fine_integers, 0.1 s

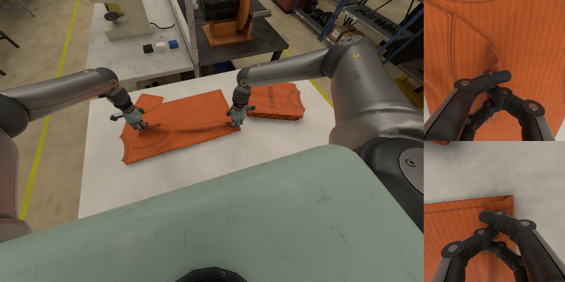R 515 -274 47, 1 0 -100, -100 0 -1, 0, tips 0 -3 142, 23 -11 140, 0 12 149, -23 -12 140. L 623 223 83, 0 0 -100, 100 1 0, 0, tips 0 -2 140, 23 12 139, 0 -15 149, -23 13 140. Base. Camera 117 -18 740, 42 -13 -90, -29 -96 0
51488,-27449,4747,-22220,22143,-116,0,0,-278,14201,2303,-1071,14008,0,1243,14930,-2303,-1170,14033,62261,22296,8272,22126,22263,12,0,0,-154,14044,2303,1241,13947,0,-1515,14878,-2303,1257,13986,0,0,0

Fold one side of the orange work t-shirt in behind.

51709,-27471,4132,-22208,22140,-119,0,0,1600,12986,2303,-1007,13938,0,-1286,13808,-2303,-1314,13991,62973,22227,6473,22110,22240,68,0,0,-1773,12903,2303,1241,13941,0,790,13880,-2303,1226,13989,1,0,-1
